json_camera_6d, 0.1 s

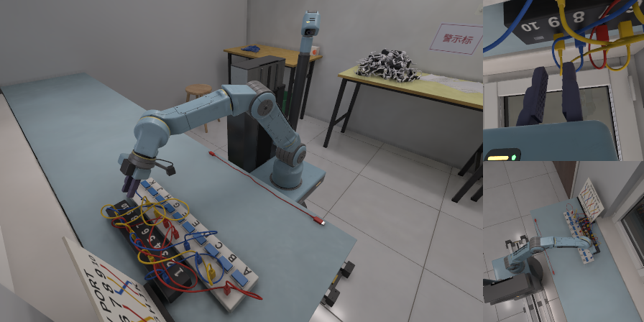R -312 88 615, -42 89 17, 74 44 -51, 19. Base. Camera 555, 2 -80 -60
{"arm": {"position": [-0.312, 0.088, 0.615], "rotation": [0.532, 0.091, 0.842, 0.738, 0.439, -0.513], "gripper": 0.019}, "base": [0.000, 0.000, 0.000]}

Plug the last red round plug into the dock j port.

{"arm": {"position": [-0.297, 0.061, 0.612], "rotation": [0.484, -0.026, 0.875, 0.787, 0.449, -0.422], "gripper": 0.019}, "base": [0.000, 0.000, 0.000]}
